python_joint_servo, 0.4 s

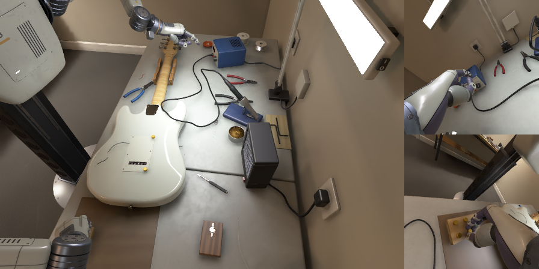R joints 88 58 -118 83 122 -84 -135, 428 -369 35, 0 0 -100, -87 50 0, 4, tips 15 37 124, 23 55 125, 6 57 125, -10 40 59, -21 40 53. L joints 45 98 -77 135 4 -63 106, 429 464 138, 32 20 -93, -79 -48 -37, 0, tips 33 -78 94, 29 -110 121, 5 -40 64, -10 -37 59, -22 -37 54. Torso joints 644. Base. Camera 791 -405 716, -19 58 -79, 95 31 0
right.servo_j([1.539, 1.016, -2.067, 1.451, 2.132, -1.474, -2.357])
right.gripper.move(0.004)
right.move_thumb(0.015, 0.037, 0.124)
right.move_index(0.023, 0.055, 0.125)
right.move_middle(0.006, 0.057, 0.125)
right.move_ring(-0.010, 0.040, 0.059)
right.move_little(-0.021, 0.040, 0.053)
left.servo_j([0.789, 1.711, -1.349, 2.351, 0.068, -1.108, 1.850])
left.gripper.move(0.000)
left.move_thumb(0.033, -0.078, 0.094)
left.move_index(0.029, -0.110, 0.121)
left.move_middle(0.005, -0.040, 0.064)
left.move_ring(-0.010, -0.037, 0.059)
left.move_little(-0.022, -0.037, 0.054)
torso.move(0.644)
base.move(0.000, 0.000, 0.000)

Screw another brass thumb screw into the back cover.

right.servo_j([1.611, 1.033, -2.041, 1.518, 2.104, -1.575, -2.358])
right.gripper.move(0.000)
right.move_thumb(0.016, 0.043, 0.122)
right.move_index(0.022, 0.051, 0.124)
right.move_middle(0.006, 0.052, 0.123)
right.move_ring(-0.011, 0.042, 0.057)
right.move_little(-0.021, 0.041, 0.052)
left.servo_j([0.789, 1.711, -1.350, 2.350, 0.067, -1.107, 1.851])
left.move_thumb(0.033, -0.078, 0.095)
left.move_index(0.029, -0.111, 0.121)
